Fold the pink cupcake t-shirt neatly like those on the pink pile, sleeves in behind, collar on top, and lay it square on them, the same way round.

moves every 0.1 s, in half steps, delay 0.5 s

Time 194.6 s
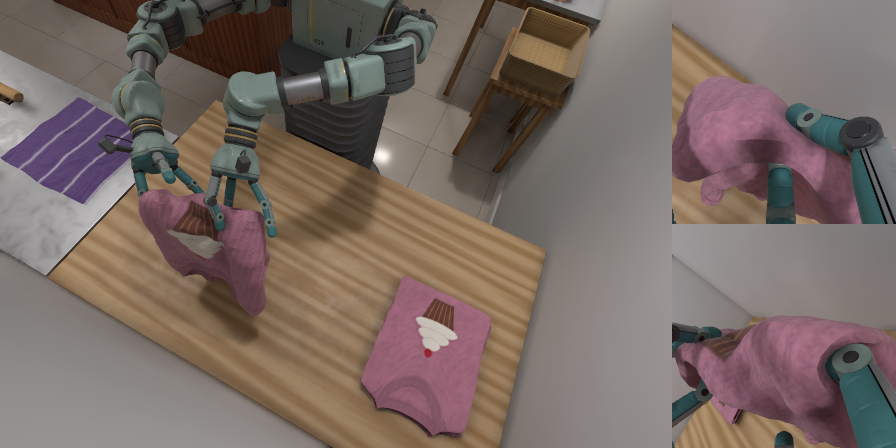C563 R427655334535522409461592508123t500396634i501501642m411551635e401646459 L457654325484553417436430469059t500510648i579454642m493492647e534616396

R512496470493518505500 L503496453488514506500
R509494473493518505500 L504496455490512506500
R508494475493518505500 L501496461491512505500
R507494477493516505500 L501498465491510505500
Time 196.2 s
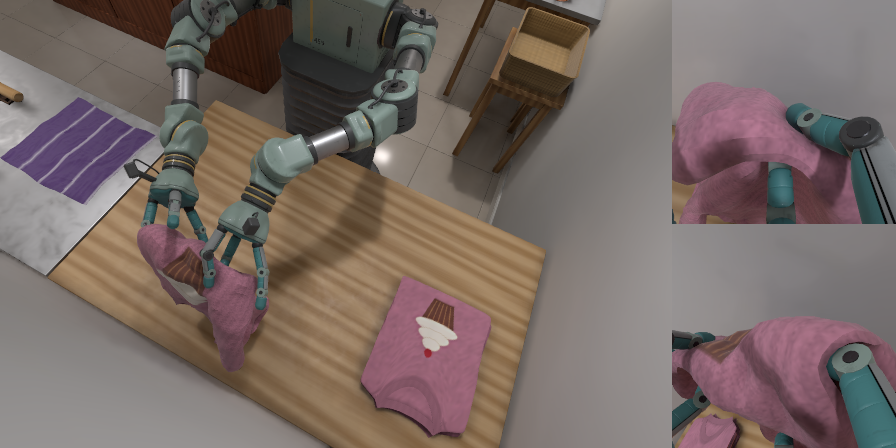C563 R430655314501510400455589508123t500396634i501501642m411551635e431630442 L457654297459534415438421498059t500510648i579454642m493492647e539632389

hold
L500496509
hold
hold
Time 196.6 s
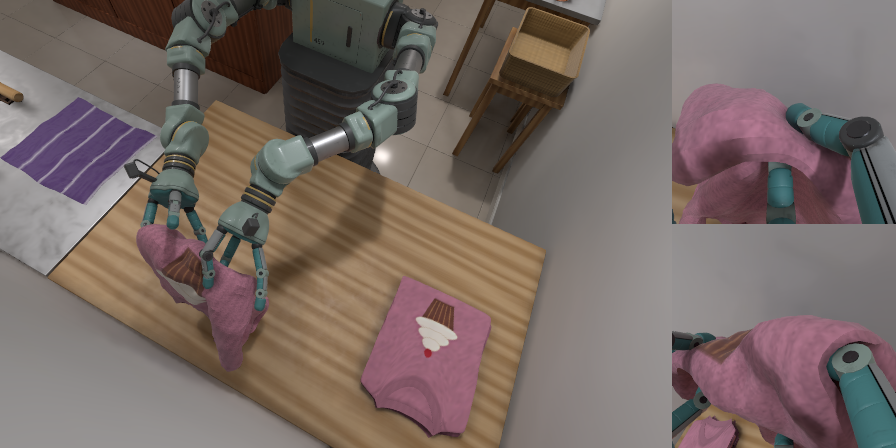C563 R430655314500509400455589508123t500396634i501501642m411551635e431630441 L456654297459534415438421499059t500510648i579454642m493492647e539633389

L501496507
hold
hold
hold
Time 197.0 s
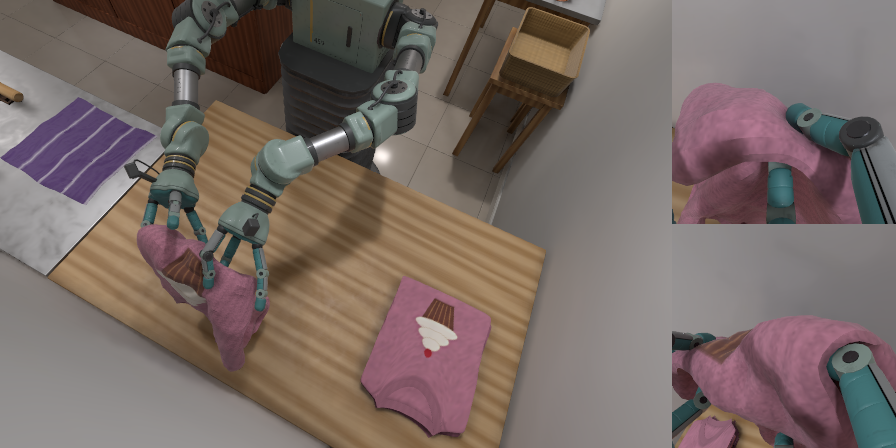C563 R430655313500509400455589508123t500396634i501501642m411551635e431630441 L456654297459534415438421499059t500510648i579454642m493492647e539633389

hold
hold
hold
hold
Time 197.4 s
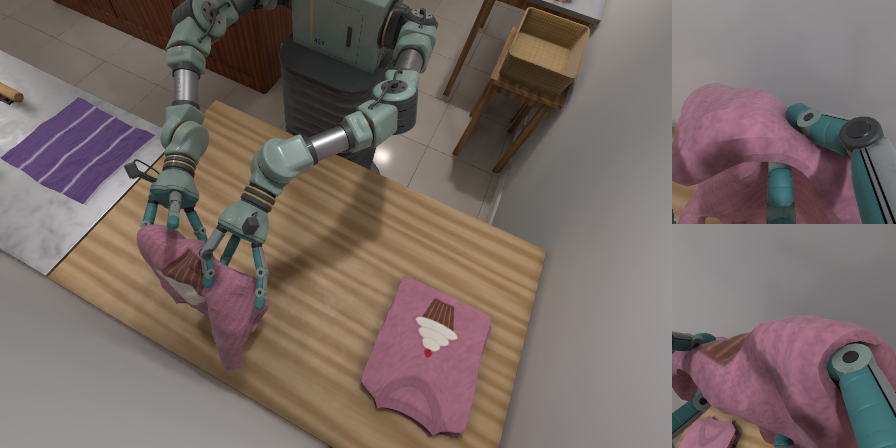C563 R430655313501509400455589508123t500396634i501501642m411551635e431630441 L456654297459534415438421499059t500510648i579454642m493492647e539633389

Le485500504
Le483490507
Le480480510
Le479476512
Le476476513
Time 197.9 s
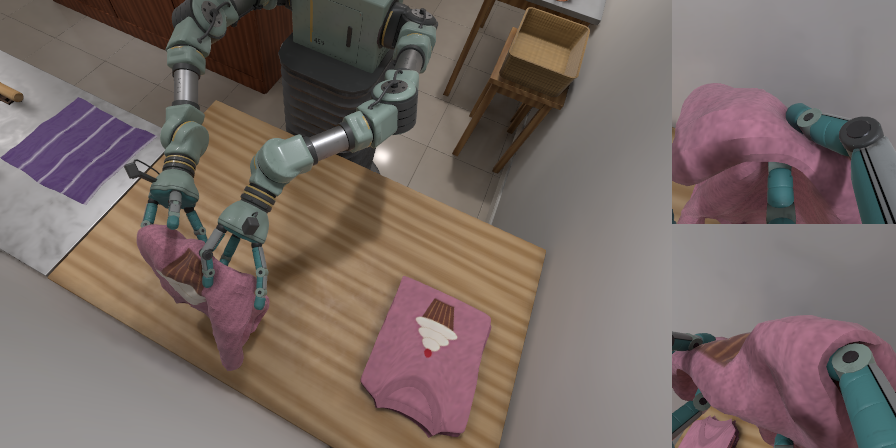C563 R430655313501509400455589508123t500396634i501501642m411551635e431630441 L456654297459534415438421499059t500510648i579454642m493492647e539633389

hold
hold
hold
hold
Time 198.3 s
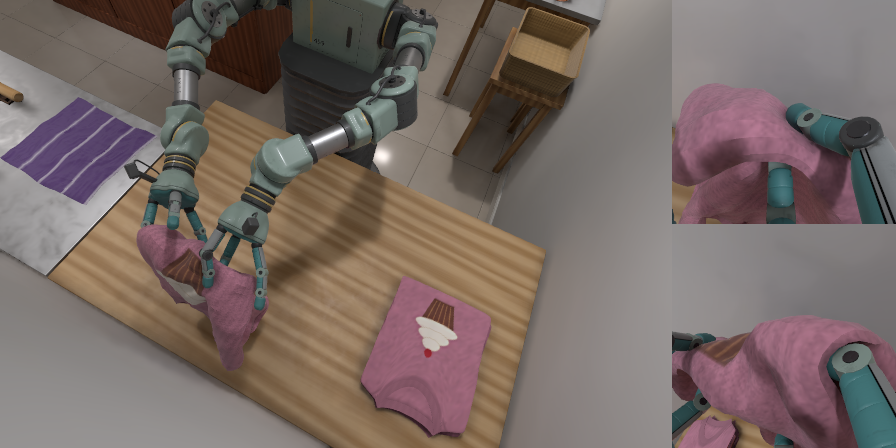C563 R430655313500509400455589508123t500396634i501501642m411551635e431630441 L456654297459534415438421499059t500510648i579454642m493492647e538629390

hold
hold
hold
hold
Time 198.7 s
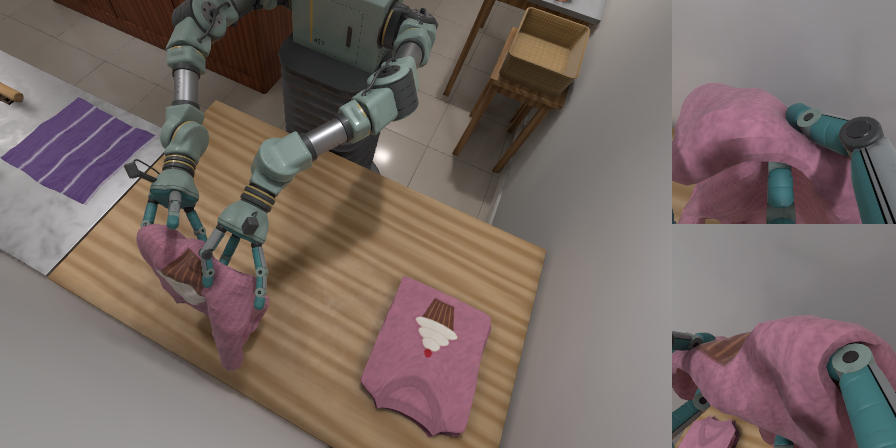C563 R430655313500509400455589508123t500396634i501501642m411551635e431630441 L456654297459534415438421499059t500510648i579454642m493492647e537626391

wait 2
B500502500
B500508500
B500517500
B500527500
B499537500
B499546500
B499554500
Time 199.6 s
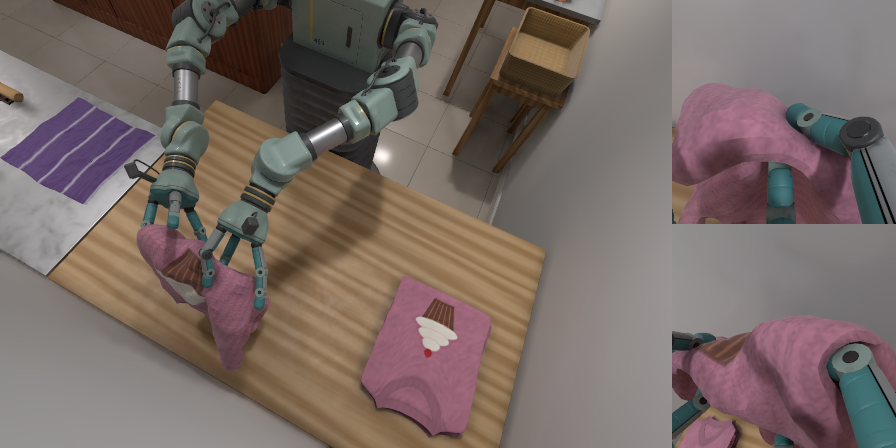C563 R430655313501509400455589508123t500396634i501501642m411551635e432630441 L456654297459534415438421499059t500510648i579454642m493492647e537626391

B500560500
B499564500
B499567500
B499569501
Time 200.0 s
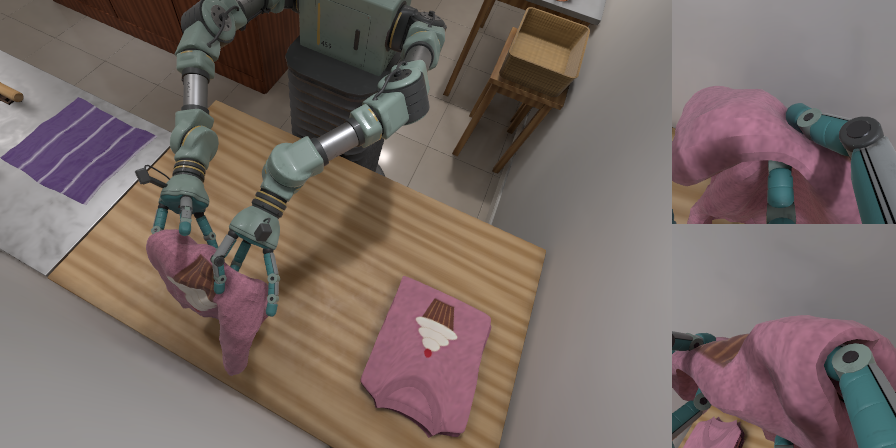C563 R438655310501509400456589508123t500396634i501501642m411551635e440630437 L464654293459534415438421499059t500510648i579454642m493492647e545626387

B499570501
B499569500
B499566500
B499562500
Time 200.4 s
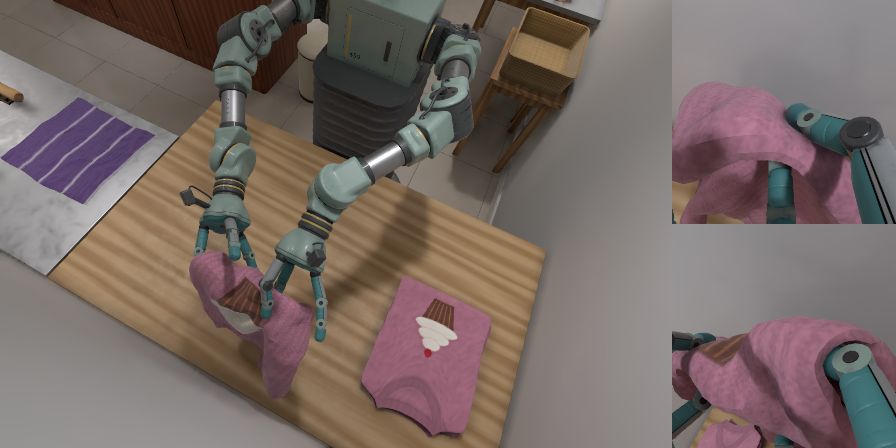C563 R463655298500509400455589508123t500396634i501501642m411551635e467630424 L488654282459534415438421499059t500510648i579454642m493492647e572626374

B499556501
B499549500
B500540500
B500531500
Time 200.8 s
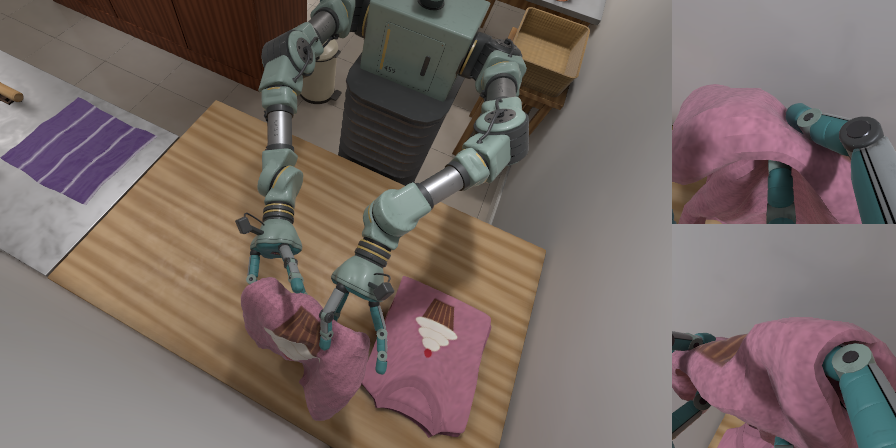C563 R488655286501509400455589508123t500396634i501501642m411551635e492630412 L514654269459534415438421499059t500510648i579454642m493492647e597626362

B500522500
B499512500
hold
hold
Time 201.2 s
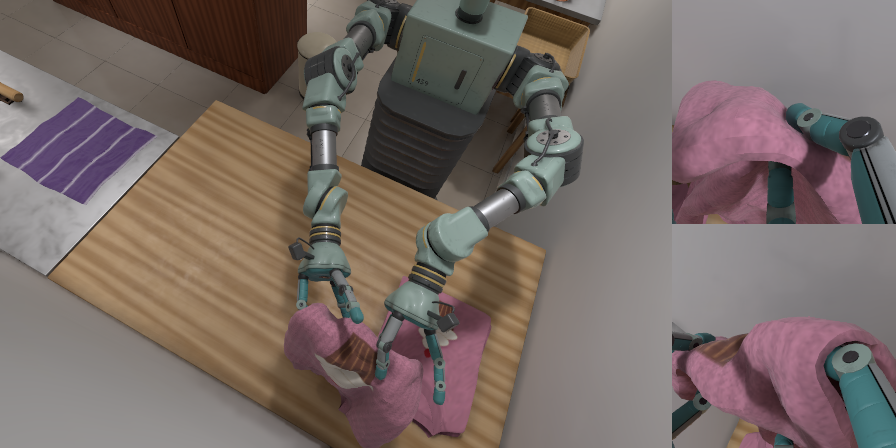C563 R508655276501509400455589508123t500396634i501501642m411551635e510630404 L534654260459534415439421498059t500510648i579454642m493492647e615626353

hold
hold
hold
hold
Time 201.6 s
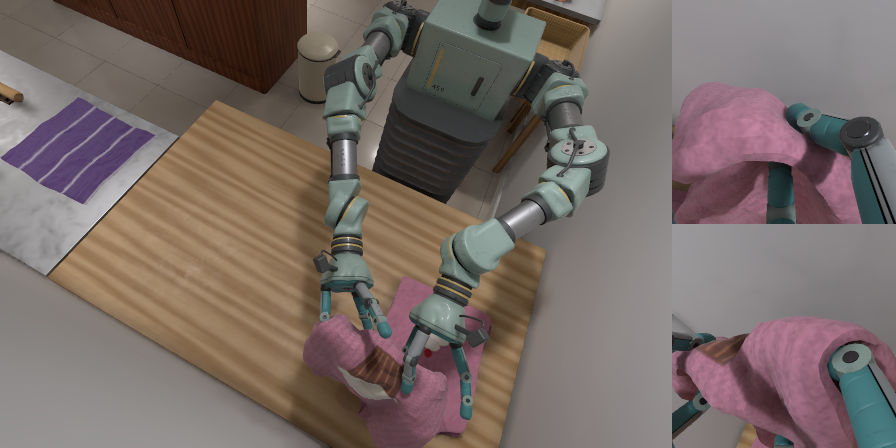C563 R515655272501509400455589508123t500396634i501501642m411551635e515630401 L541654256459534415439421498059t500510648i579454642m493492647e621626351

hold
hold
hold
hold
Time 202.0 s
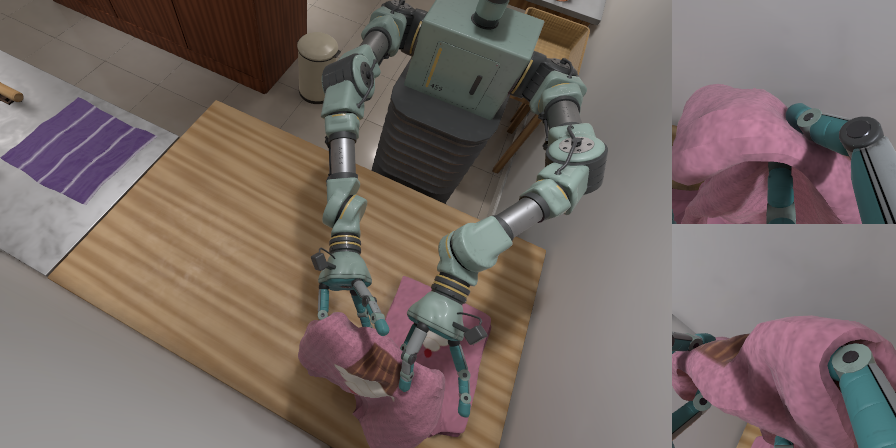C563 R514655273501509400455589508123t500396634i501501642m411551635e515630401 L540654257459534415438421499059t500510648i579454642m493492647e621626351

R501498507
hold
hold
hold
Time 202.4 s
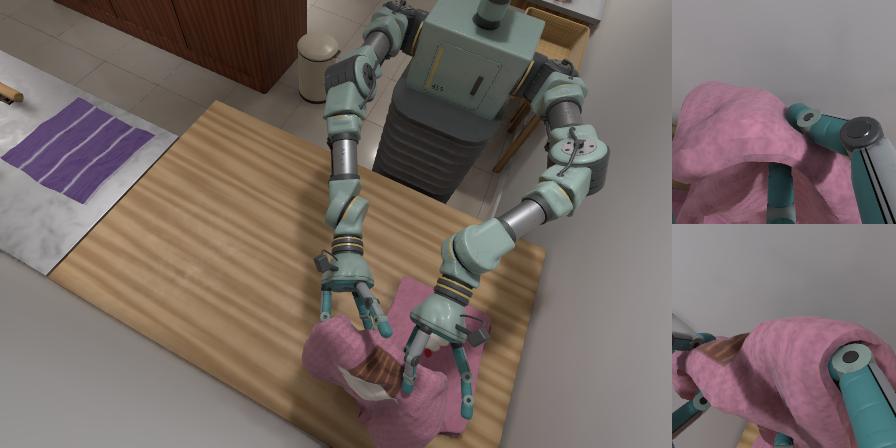C563 R515655273501509400455589508123t500396634i501501642m411551635e516630401 L541654257459534415438421498059t500510648i579454642m493492647e621626351

hold
hold
hold
hold
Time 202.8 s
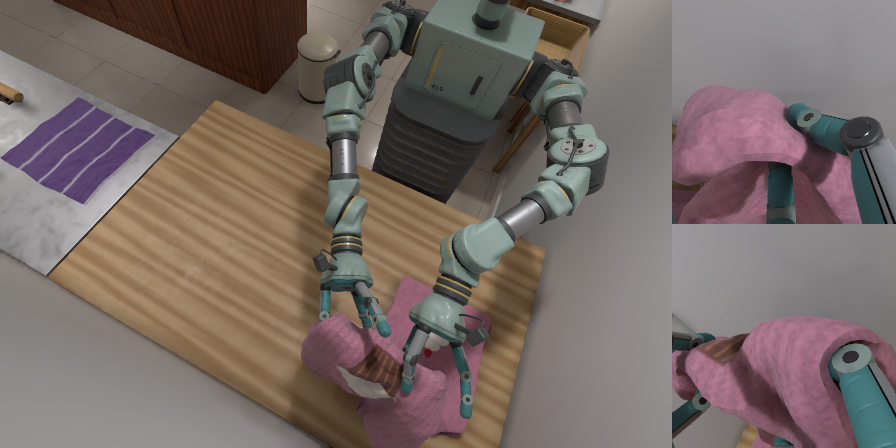C563 R515655273501509400455589508123t500396634i501501642m411551635e515630401 L541654257459534415438421499059t500510648i579454642m493492647e621626351

hold
hold
hold
hold
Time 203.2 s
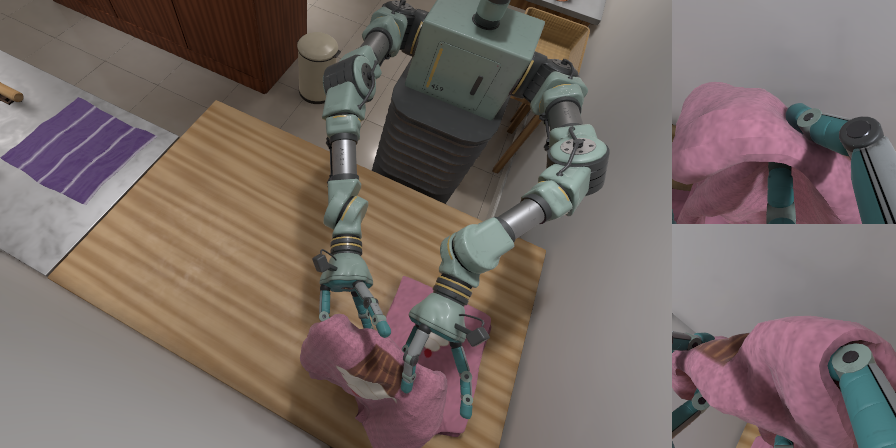C563 R515655273501509400455589508123t500396634i501501642m411551635e515630401 L541654257459534415438421499059t500510648i579454642m493492647e621626351

hold
hold
hold
hold
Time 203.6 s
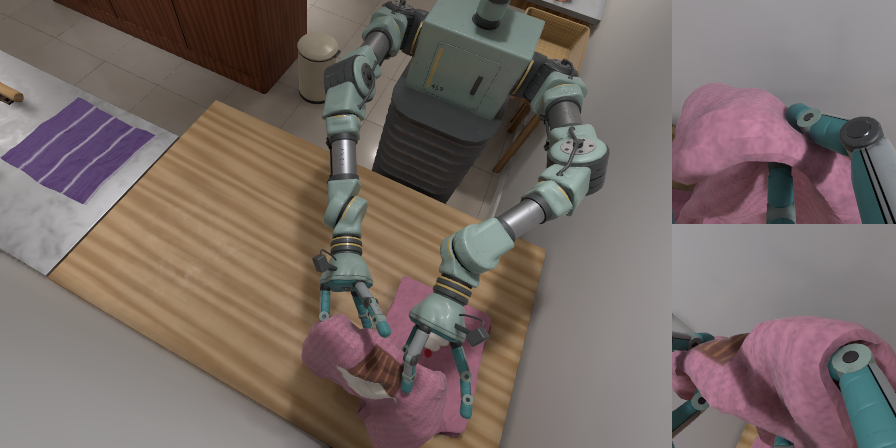C563 R515655273501509400455589508123t500396634i501501642m411551635e515630401 L541654257459534415438421499059t500510648i579454642m493492647e621626351

hold
hold
hold
hold
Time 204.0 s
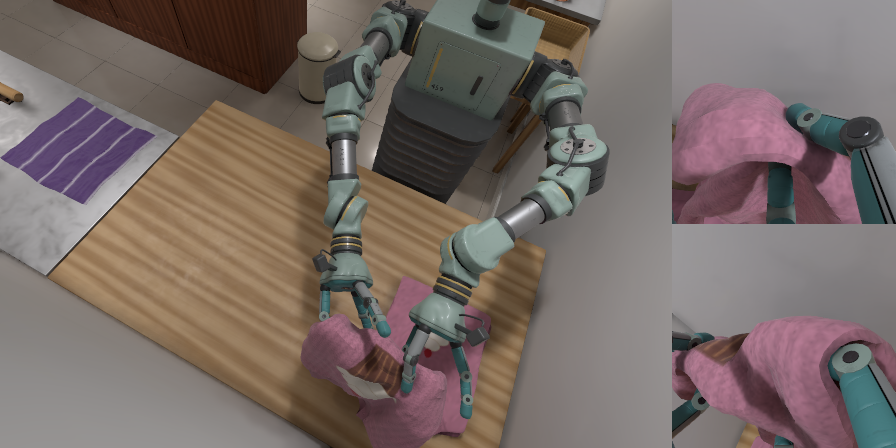C563 R515655273501509400455589508123t500396634i501501642m411551635e515630401 L541654257459534415438421499059t500510648i579454642m493492647e621626351

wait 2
B500500502
B500500513
B500500531
B500500548
B500500556
B500500552
B500500539
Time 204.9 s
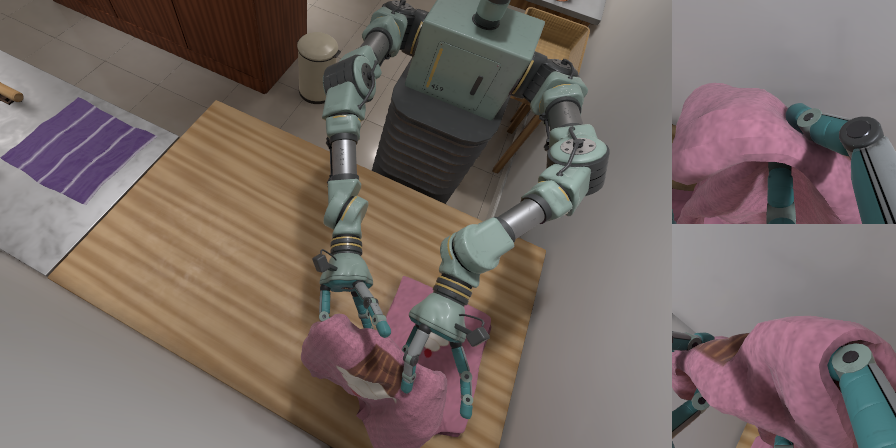C563 R515655273501509400455589508123t500396634i501501642m411551635e515630401 L541654257459534415438421498059t500510648i579454642m493492647e621626351

B500500519
hold
hold
hold
